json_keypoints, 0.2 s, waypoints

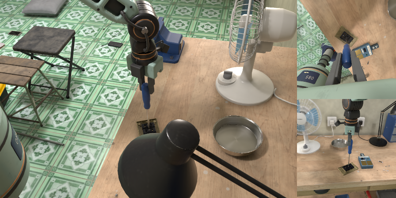R 557 -201 182, 0 0 -100, 48 -88 0, 19. Camera 269 -782 775, 32 65 -69, 87 -49 -5
{"arm": {"points": [556.7, -200.7, 302.2, 547.2, -183.7, 182.3, 565.9, -217.7, 182.2]}}

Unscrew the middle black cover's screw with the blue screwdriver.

{"arm": {"points": [556.5, -201.6, 295.8, 551.7, -193.3, 175.8, 561.4, -210.8, 175.8]}}
